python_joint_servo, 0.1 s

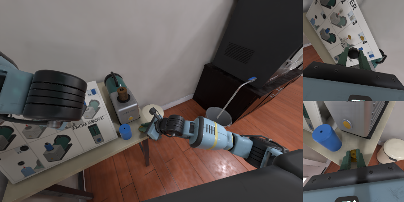R joints 63 35 -63 109 -142 44 12, 509 -34 779, 47 62 -63, 80 -60 0, 17. L joints 151 29 -115 130 -106 99 164, 471 197 1039, 58 46 -67, 80 -46 38, 30. Torso joints 399. Base. Head -12 46. Camera 195 -17 1305, 68 -14 -72, -21 -98 0
right.servo_j([1.104, 0.615, -1.096, 1.905, -2.480, 0.772, 0.216])
right.gripper.move(0.017)
left.servo_j([2.639, 0.505, -2.001, 2.267, -1.852, 1.733, 2.870])
left.gripper.move(0.030)
torso.move(0.399)
base.move(0.000, 0.000, 0.000)
head.move(-0.209, 0.803)

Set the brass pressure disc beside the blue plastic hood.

right.gripper.move(0.057)
left.gripper.move(0.021)
head.move(-0.210, 0.801)
